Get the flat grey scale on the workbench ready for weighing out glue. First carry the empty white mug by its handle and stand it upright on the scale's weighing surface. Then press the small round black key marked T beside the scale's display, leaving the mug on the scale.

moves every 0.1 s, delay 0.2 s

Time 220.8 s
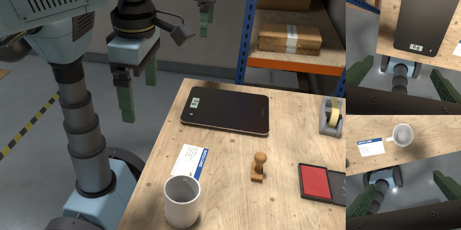C537 R484574361501600500475500403110e413536351 L526584472500600499475499403110e503541544

hold
R503505501498504499500 L501496504
R507512503496510497494 L503489510
R510517506494514497500 L505479520
R511519506492516496500 L508471529
R512520507492517496500 L509466534
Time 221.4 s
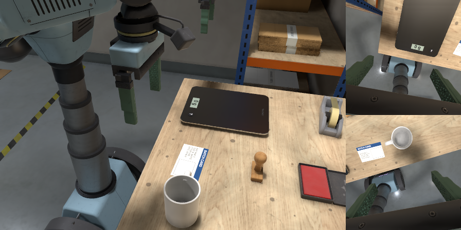C537 R486577362503600496466497406104e413537351 L527581475500600499475499403110e503540545

R512520506492517495493 L509465534e490479522
R512520506492517495500 L508469529e489477518
R511520506492517496500 L505477522e491482512
R511520506493517496500 L503487513e494489507
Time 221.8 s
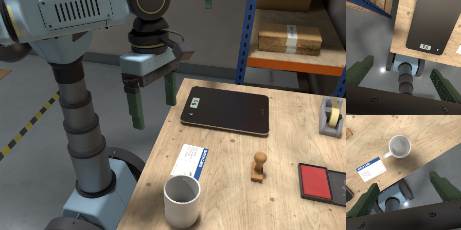C537 R491586364507598482443489419097e417537352 L531566489500600499475499403110e500534554

R511520506493517495493 L502495505
R511519506492517495500
R510520506492517496500
R511520506492517495500
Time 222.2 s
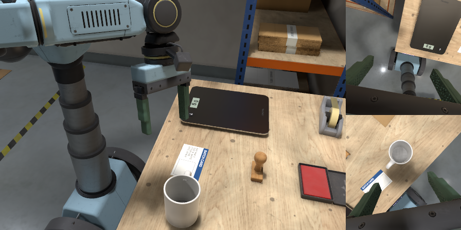C537 R496594367507595470423486437090e423537354 L532561494500600499474499403110e497528558

R511519506492517495493e525500513
R510519506492517495500
R510519506492517495500
R510519506493517496500
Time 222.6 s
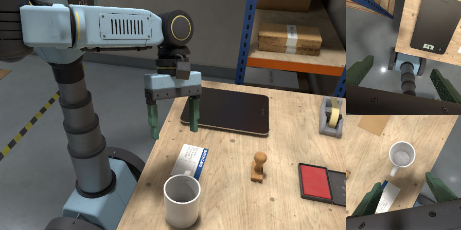C537 R501603370504590458409486461083e433538359 L532561494500600499474499403110e497528558

R510519507493517496493
R510519507492517495500
R510519507492517495494
R510519507492517495500
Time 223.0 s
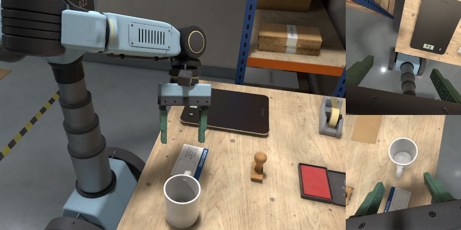C537 R505611373497585448401489487076e444540366 L532561494500600499474499403110e497528558

R509519507492517495500
R509518507493516496500
R508516507494514496500
R505511505496509497500
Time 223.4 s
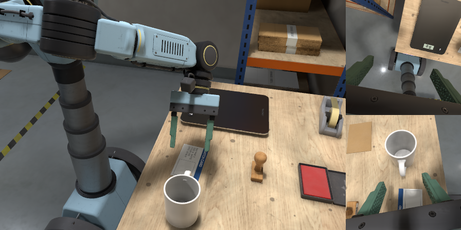C537 R509619376489579440401496514070e455546374 L532561494500600499474499403110e497528558

R502504502498504499500
hold
R500500500
R500500500500499500490
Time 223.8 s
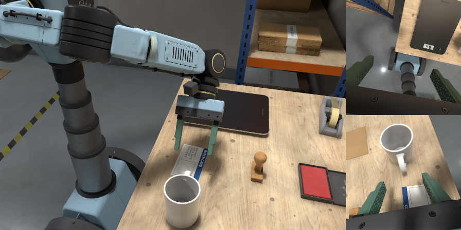C537 R511623377483576438403500525070e460551380 L532561494500600499474499403110e497528558

R499504496
R497511490500500500474
R495520483 L500500500
R495527478500500500490
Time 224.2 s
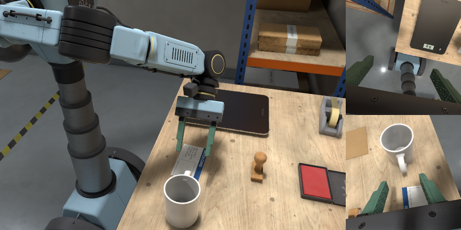C537 R511624376484576438403500525053e460551380 L532561494500600499474499403110e497528558

R494527478
R495523481e494517491
R496518486e494515492
R497514489
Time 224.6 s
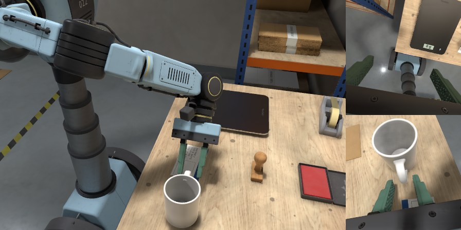C537 R509635368483576438403500525036e458556377 L532561494500600499474499403110e497528558

R498508493
hold
hold
R500500500500500500464
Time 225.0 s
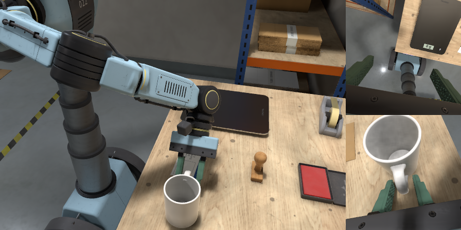C537 R508640363484576438403500525036e457561374 L532561494500600499474499403110e497528558

hold
hold
hold
hold
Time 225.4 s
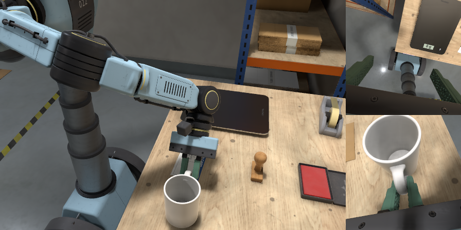C537 R508640363484576438403500525014e457561374 L532561494500600499474499403110e497528558

R500496501
R500489501
R501480500
R500475500
R500475500
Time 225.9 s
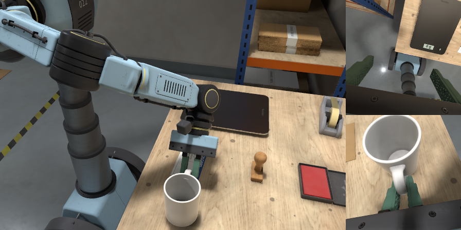C537 R508638364484577438403500525014e456560374 L532561494500600499474499403110e497528558

R500479500
R500487500
hold
hold
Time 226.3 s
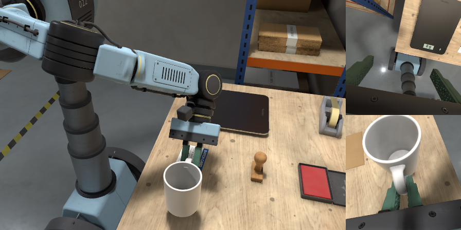C537 R508629363484577438403500525014e455555372 L532561494500600499474499403110e497528558

R501499502499499500500
R504499510499496500500
R507499520499491500500
R511499530499486500500
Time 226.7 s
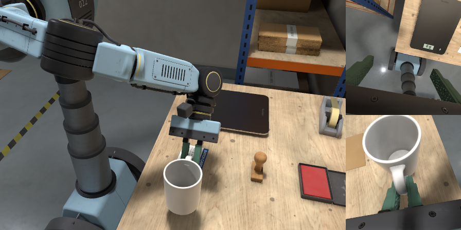C537 R508628364484577438403500525014e454554372 L532561494500600499474499403110e497528558

R513499538500483500500
R514499542500482500500
R515499542499481501500
R515499542499481501500
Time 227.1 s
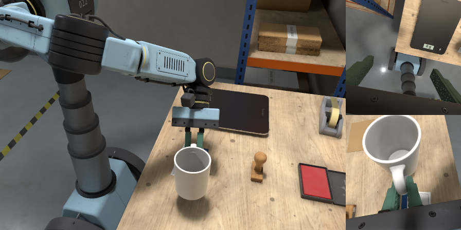C537 R512628376496577436400500506014e457553376 L532561494500600499474499403110e497528558

R515500543500481500500
R514500543500481500500
R514499543500482500500
R515499543500482500500
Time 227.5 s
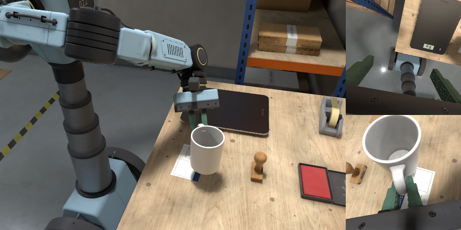C537 R518627394514576437403500477014e462552383 L532561494500600499474499403110e497528558

R514499543500481500500
R514500544500481500500
R514499544500481499500
R514499544500481499500e509498522
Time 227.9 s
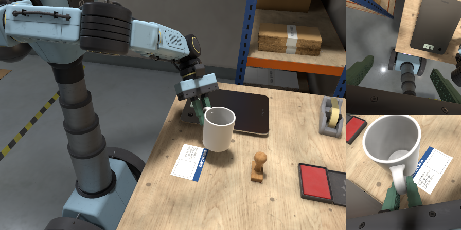C537 R524627413531577444413500451014e467552391 L532561494500600499474499403110e497528558

R514499544500481500500e508497522
R514500544499481500500
R513502544500481499500
R513505544500481499500
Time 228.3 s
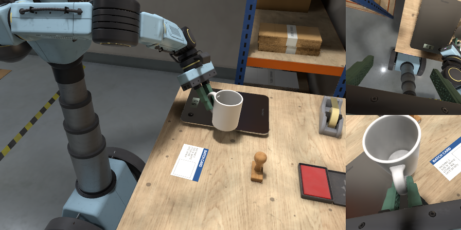C537 R530628432545577455430500428014e471552400 L532561494500600499474499403110e497528558

R512507541500483499500
R509512531500487500500
R505515519500492500500
R502514508
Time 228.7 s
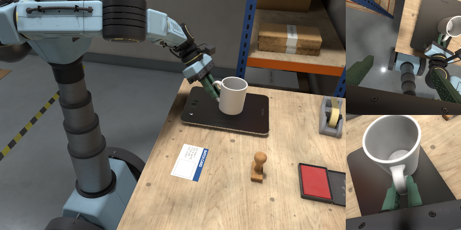C537 R536630450556577469452500412014e474554409 L532561494500600499474499403110e497528558

R500510503
R500505500
hold
hold
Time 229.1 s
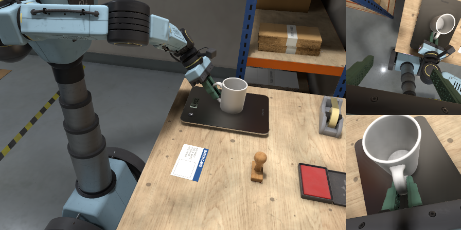C537 R537635456559576473458500409014e474558413 L532561494500600499474499403110e497528558

R500504499500499501518
hold
hold
hold
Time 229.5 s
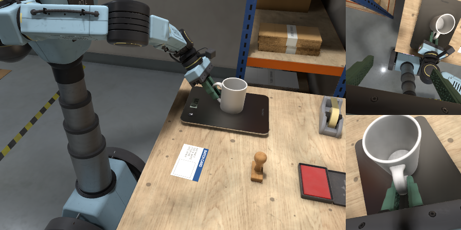C537 R537636456559576473459500409022e474558413 L531561494500600499474499403110e497528558

R498499501
R492495504
R485490507501501502500
R478487508504501508500
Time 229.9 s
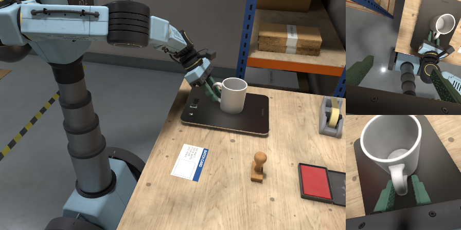C537 R537636456559576474459500409032e474558413 L532561494500600499475499403110e497528558

R475487507507500514494
R476490497508500518500
R478494487509500519486
R480498479509500518500
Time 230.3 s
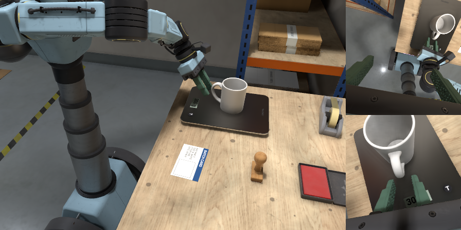C537 R530632458553582476459500409032e474554410 L532561494500600499474499403110e497528558

R483502476508500518492
R484505476508501519500
R485506476508501518495
R488506479508500515500
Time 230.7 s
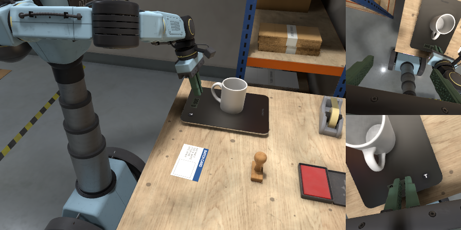C537 R520630451526596489459500409005e470553397 L531561494500600499474499403110e497528558

R490505482506500513500
R494503490503500508500
hold
R499501500500500500500
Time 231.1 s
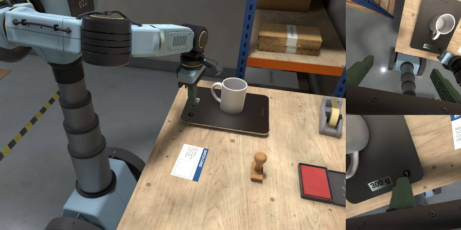C537 R514632442502600499459500409000e466557389 L532561494500600499474499403110e497528558

R500500500
R500502500
R501509500
R500518500
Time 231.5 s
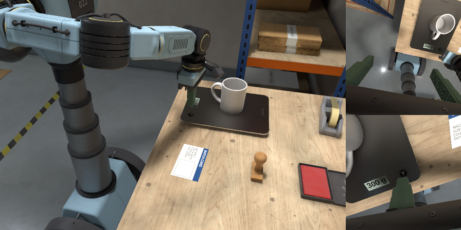C537 R514632441500600500459500409000e466558388 L532561494500600499474499403110e497528558

R500521500
R500520500
R500515500
R500511500
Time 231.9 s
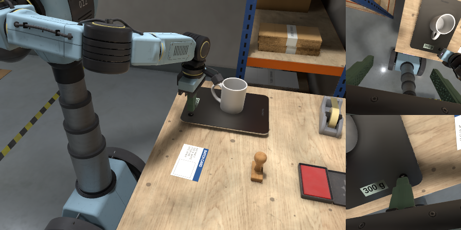C537 R514639441500600500459500409000e466561389 L532561494500600499474499403110e497528558

R500506500
hold
hold
R500496500
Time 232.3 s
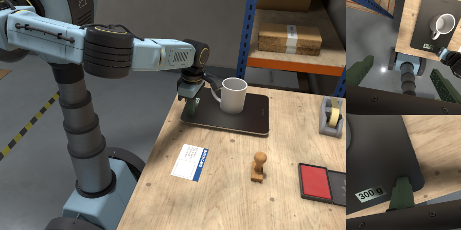C537 R514643441501600500459500409000e467564389 L531561494500600499474499403110e497528558

R500486500500500500515
R499474500e498482497 Le500500500
R496466500500500500531
R491463498
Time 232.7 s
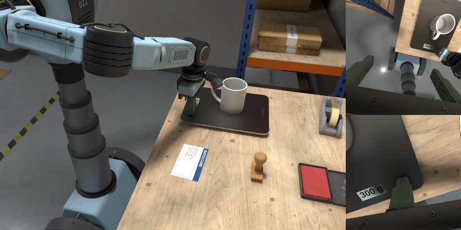C537 R514640441500600500459500409003e466562389 L532561494500600499475499403110e497528558

R487464496500500501523
R484466495
R484469496500500500512
R487476497
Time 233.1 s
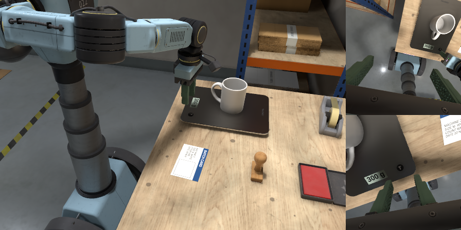C537 R511625440500600500459500409048e464553385 L532561494500600499474499403110e497528558

R491483498
R496491499
hold
hold
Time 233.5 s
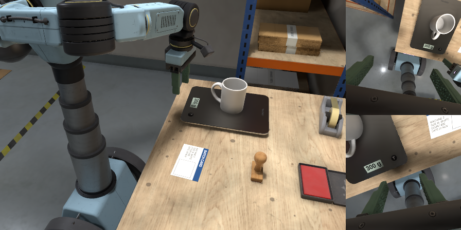C537 R505614439501600500459500409060e460547381 L531561494500600499474499403110e497528558

hold
hold
hold
hold
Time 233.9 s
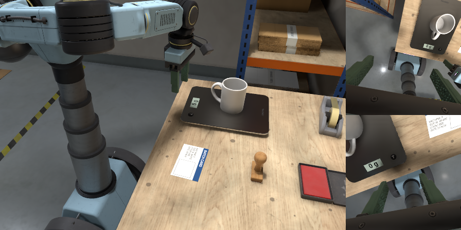C537 R505614438500600500459500409060e460547381 L532561494500600499474499403110e497528558

hold
hold
hold
hold
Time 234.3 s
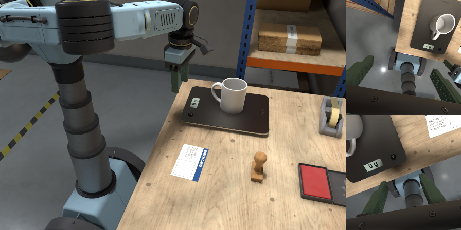C537 R505614438500600500459500409060e460547381 L532561494500600499474499403110e497528558

done
